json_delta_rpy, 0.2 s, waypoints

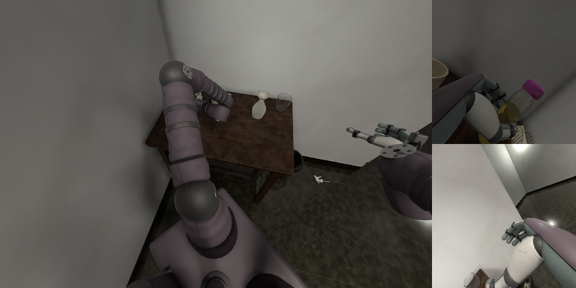R 580 27 1025, 46 80 -39, 86 -51 -4, 86, tips 15 -8 140, 21 93 141, 4 93 141, -12 94 136, -27 95 121. L 392 752 796, 38 90 -21, 91 -40 -7, 37, tips 16 -13 140, 21 -65 141, 4 -64 141, -13 -62 136, -28 -62 121. Camera 17 58 1431, 35 44 -83, 78 -62 0

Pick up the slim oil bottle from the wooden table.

{"right": {"position": {"x": -26.3, "y": 52.6, "z": -8.5}, "rotation": {"roll": -4.8, "pitch": -3.7, "yaw": 7.2}, "grip": 0.65, "thumb": {"thumb_x": 0.0, "thumb_y": 5.0, "thumb_z": 0.0}, "index": {"index_x": 0.0, "index_y": -5.0, "index_z": 0.0}, "middle": {"middle_x": 0.0, "middle_y": -5.0, "middle_z": 0.0}, "ring": {"ring_x": 0.0, "ring_y": -5.0, "ring_z": 0.0}, "little": {"little_x": 0.0, "little_y": -5.0, "little_z": 0.0}}, "left": {"position": {"x": 0.8, "y": -31.6, "z": 32.4}, "rotation": {"roll": 3.7, "pitch": 4.7, "yaw": -9.9}, "grip": 0.19, "thumb": {"thumb_x": 1.9, "thumb_y": -33.9, "thumb_z": -8.3}, "index": {"index_x": -1.2, "index_y": 19.2, "index_z": -6.5}, "middle": {"middle_x": 0.3, "middle_y": 9.8, "middle_z": -3.5}, "ring": {"ring_x": 1.2, "ring_y": 4.8, "ring_z": -1.4}, "little": {"little_x": 0.0, "little_y": 0.1, "little_z": 0.0}}}
